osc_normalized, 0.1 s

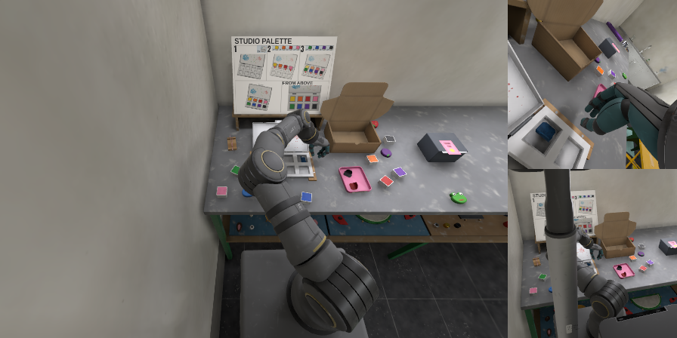R 558 -109 77, 0 -1 -100, -2 -100 1, 12, tips 12 27 104, 18 52 105, 3 52 105. Base. Head -1 54. Camera 13 157 731, 59 -2 -81, -2 -100 0

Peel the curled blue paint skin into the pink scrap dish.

[0.040, 0.052, -0.043, 0.000, 0.000, 0.000, 0.72, 0.000, 0.000, 0.000, 0.000, 0.000, 0.000, 0.000, 0.000, 0.000, 0.000, 0.000, 0.000, 0.000, 0.000]
